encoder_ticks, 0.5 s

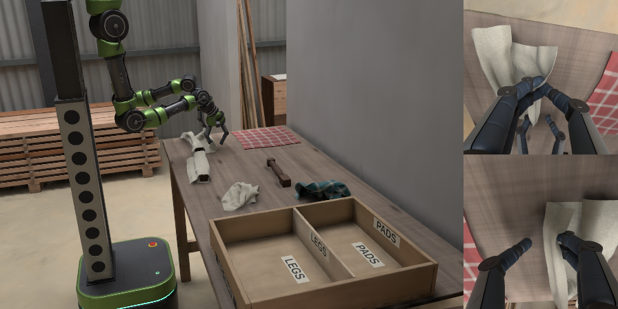R joints -22 0 102 -13 -64 -156, 504 -72 29, 0 4 -100, -100 0 0, 28, tips 0 -23 146, 12 22 147, -12 23 147. L joints -22 -2 111 -11 -71 -154, 486 68 74, 0 -10 -99, 100 4 0, 0, tips 0 7 146, 12 -3 148, -12 -1 147. Torso joints 704. Base. Camera 104 -1969 685, 23 91 -35, 97 -26 -4
1801,2044,3208,1895,1323,277,28,0,-23,146,12,22,147,-12,23,147,1801,2023,3314,1917,1245,296,0,0,7,146,12,-3,148,-12,-1,147,704,0,0,2048

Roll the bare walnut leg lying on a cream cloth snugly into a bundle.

1799,2048,3210,1883,1313,273,26,0,-22,146,12,22,146,-12,21,147,1801,2023,3314,1917,1245,296,0,0,-2,142,12,5,144,-12,5,144,704,0,0,2048
